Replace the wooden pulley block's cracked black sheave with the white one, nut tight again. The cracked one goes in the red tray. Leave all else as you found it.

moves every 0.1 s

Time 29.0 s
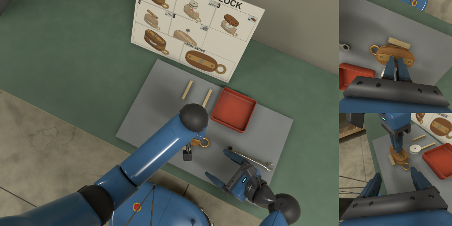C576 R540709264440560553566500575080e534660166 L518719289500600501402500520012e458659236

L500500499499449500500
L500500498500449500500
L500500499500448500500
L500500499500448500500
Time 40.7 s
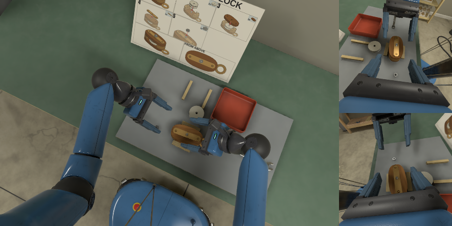C576 R518712289426561528535500594080e545658197 L498709299570563466456500410074e446659241

hold
L500500499
hold
R500500500
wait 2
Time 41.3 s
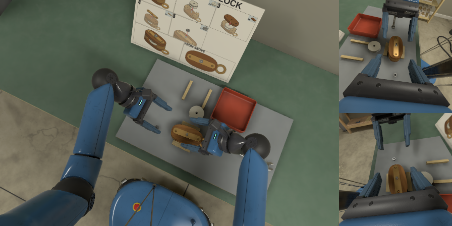C576 R518713289426561528535500594080e545658197 L498710298570563466456500410074e446659240

R496508501
R492517503501499501500
R493519502
R496517501
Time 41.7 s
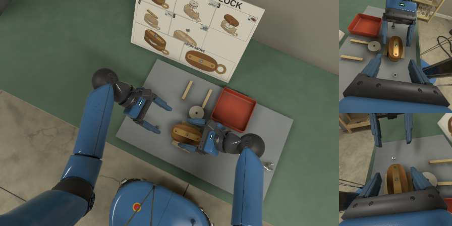C576 R515718290425560528534500594080e545658199 L498709298570563466456500410074e446659240

R498515501 L500500500
R500513500
R500508499
hold
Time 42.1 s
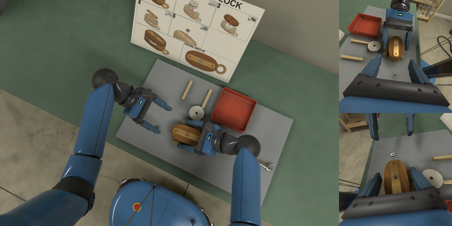C576 R515724290425560528534500594080e545657202 L499710298570563466456500410074e446659241

hold
R500500500500500500460
R500500500500500500460
R500499500500500500460
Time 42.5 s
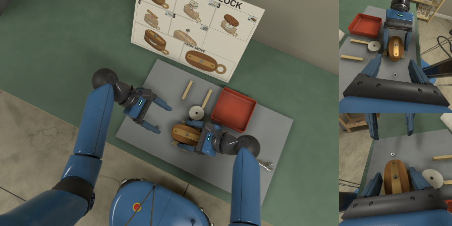C576 R515724290425560528534500594068e545657202 L498710298570563466456500410074e446659241

R500499500500500500460
R500500500500500500460
R500500500500500500490
R500500500500500500490
R500500500500500500490
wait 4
R500494500
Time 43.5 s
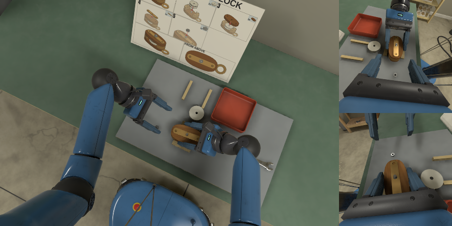C576 R515724290425560528534500594062e545657202 L498710298570563466456500410074e446659241

R500488500
R500485499
R500486499
R500486500
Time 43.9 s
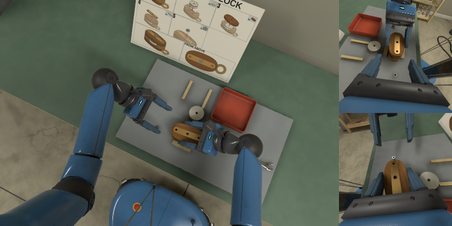C576 R515718290425560528535500594062e545658199 L499710298570563466456500410074e446659241

R500487500
R500492500
hold
hold
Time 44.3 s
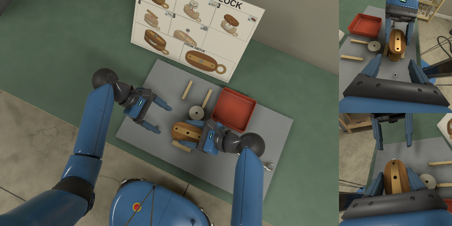C576 R515715290425560528534500594062e545658198 L498710298570563466456500410074e446659241

R504493496500502500500
R510486490500504499500 L501500499500499500500
R518488480500507499500 L510501494500495500500
R525494471500510500500 L520502489501491499500
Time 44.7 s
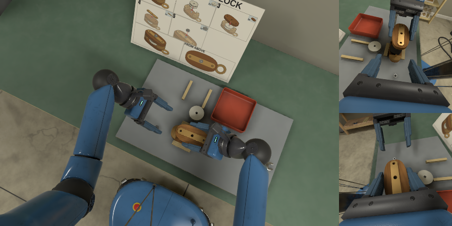C576 R520711286427561532540500591062e544660190 L500710298571563468459499409074e446659238

R528497467500512500500 L530503483501486499500
R529496467500513500500 L536504481500482498500
R529496469500512500500 L530503484499485498500
R526497471501511501500 L521502489499490498500
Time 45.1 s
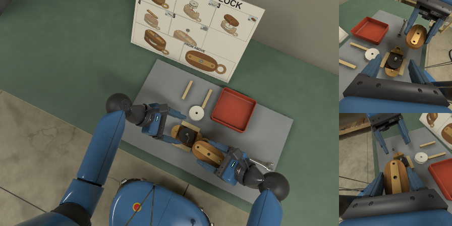C576 R533709271435561546557500582062e539661172 L514712290577561484480500402074e444661225

R520498478501509501500 L511501496500494498500
R514499486500507501500
R508500493
L500500500
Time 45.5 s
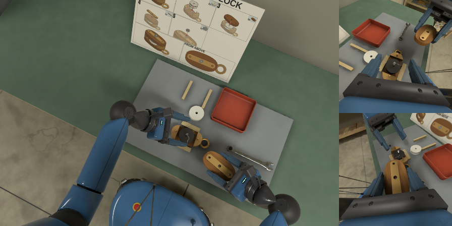C576 R539709264439559553565500576062e534660166 L517712289579560488486500401074e443661222

hold
hold
L506510499
L511520498500501500500
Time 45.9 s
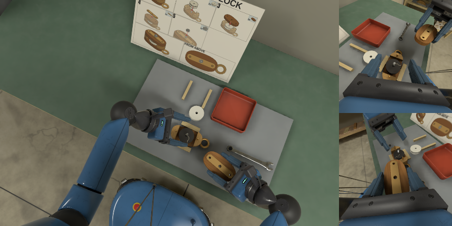C576 R540709264439559552565500576062e534660166 L517712289579560489486500401074e444661223

L509522498
L504521499
L501519500
L500517500
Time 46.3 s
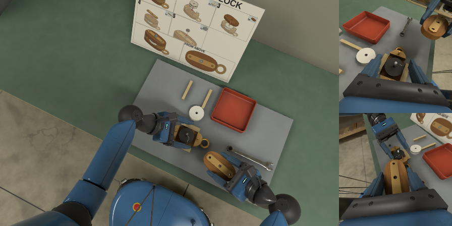C576 R540709264439559552565500576062e534660166 L521723289579560488485500401074e445661227

L499510499
L499503500
hold
L500499500500500500460
L500499500500500500460
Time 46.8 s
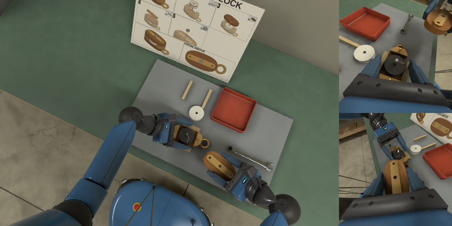C576 R540709264439559552565500576062e534660166 L520726289579560488485500401074e445661227

L500500500500500500460
hold
L500500500500500500460
L500500500500500500460
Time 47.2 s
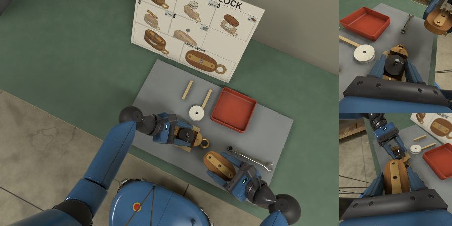C576 R540709264439559552565500576062e534660166 L520726289579560488485500401052e445661228

L500500500500500500490
L500500500500500500490
L500500500500500500490
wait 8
L500499501
hold
hold
L500500500
L500498500
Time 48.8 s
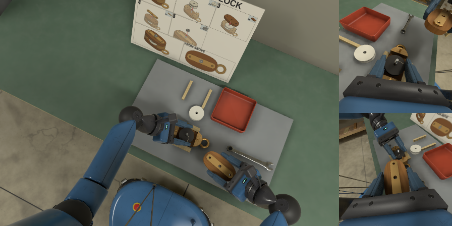C576 R540709264439559552565500576062e534660166 L520726289579560488485500401052e445661228

L500491500
L500483500
L500479500
L500478499
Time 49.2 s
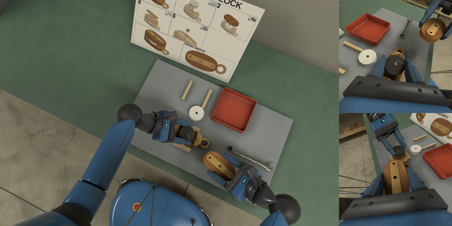C576 R540709264439559552565500576062e534660166 L520719289579560488485500401052e445661226

L500480499
L500483500
L500490500
L500496500
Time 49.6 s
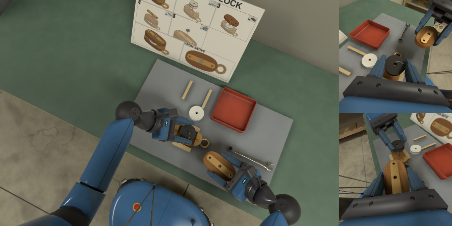C576 R540709264439559552565500576062e534660166 L520713289579560488485500401052e444661224

hold
hold
L510500505500497501500
L522500512500494501500
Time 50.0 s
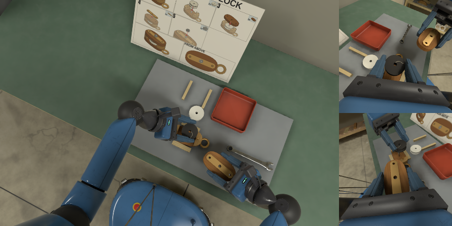C576 R539709264439559552565500576062e534660166 L524713290579561490488500401052e444661225

L533499518500491501500
L540498523501488501500
L543498525501487501500
L544498526500486500500
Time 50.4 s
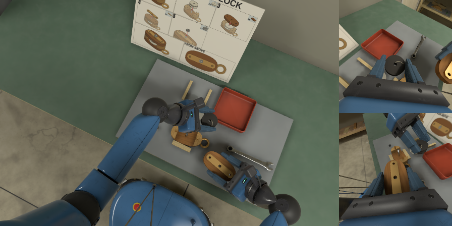C576 R540709264439559552565500576062e534660166 L539712299579562502503500400052e450660233

L545498526500486500500
L544498525501487499500
L542501524501488498500
L537505521500489498500
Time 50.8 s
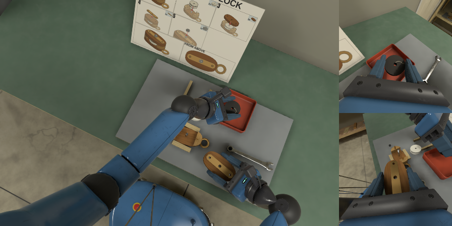C576 R540709264439559552565500576062e534660166 L561713312577560519524500403052e461657243

L523511513500492499500
L508516505
L500512501
hold
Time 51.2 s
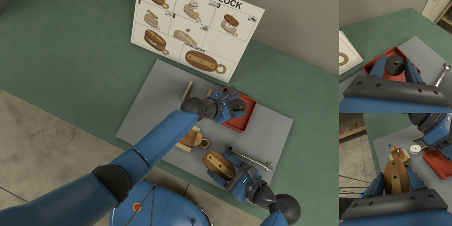C576 R540709264439559552565500576062e534660166 L565718314577560523529500404052e467654247

hold
hold
L501508501
L501516502500499500500
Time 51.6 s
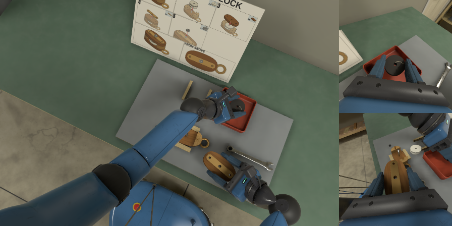C576 R540709264439559553565500576062e534660166 L565721314577560523529500404052e468654248

L500517501
L500516500
L499513500
L499509500500500500512
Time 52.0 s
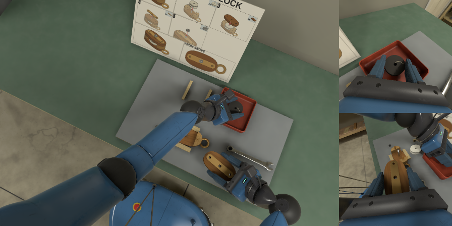C576 R540709264439559552565500576062e534660166 L565727315577560524530500405052e471652251

hold
L500501500
hold
hold
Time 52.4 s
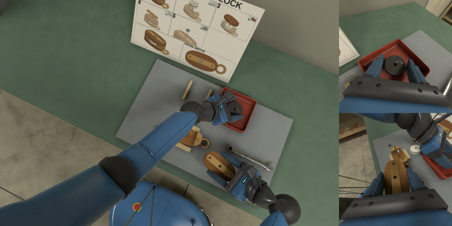C576 R540709264439559552565500576062e534660166 L565728315577560524530500405064e472651252

hold
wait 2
L500487500
L498474499500500501500
L487469497499498503500
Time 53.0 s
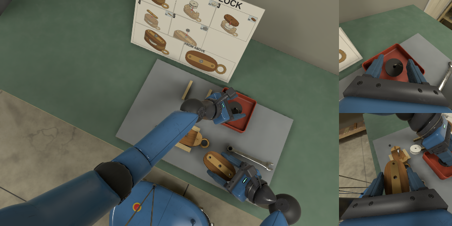C576 R540709264439559552565500576062e534660166 L565722315576560524530500405064e469653249

L472471496497495505508
L457483495496492508500
L448496494495491510500
L445502494495490510500
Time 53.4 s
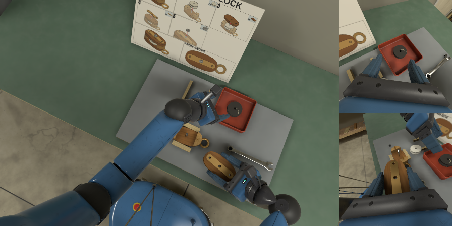C576 R539709264439559552565500576062e534660166 L544714312564572528542499409072e456659238

L448503494496490510500
L459502495497492508500
L472501496498494505500
L486502498499497503500
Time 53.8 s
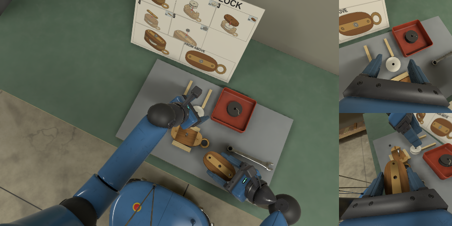C576 R539709264439559552565500576062e534660166 L528715310553579532552500414072e448660229

hold
L500500500
hold
L501502500
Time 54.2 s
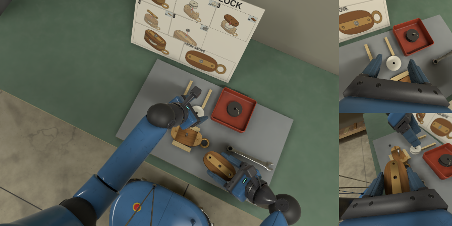C576 R540709264439559552565500576062e534660166 L528715310552579532552500414072e448660229

L504511502
L506520504
L506522503
L504522502
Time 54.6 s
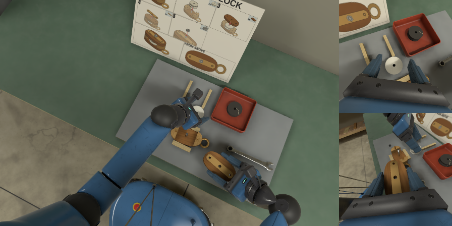C576 R540709264439559552565500576062e534660166 L530724312552579532552500414072e450660232

L501520501
L499517500
L499509500
hold
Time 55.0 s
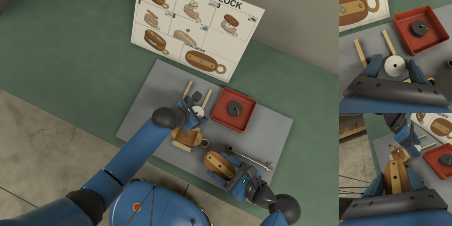C576 R540709264439559552565500576062e534660166 L530730312553579532552500414072e452660233

hold
L500500499500500500460
L500500499500500500460
L500500500500500500460
hold
L500499500500500500460
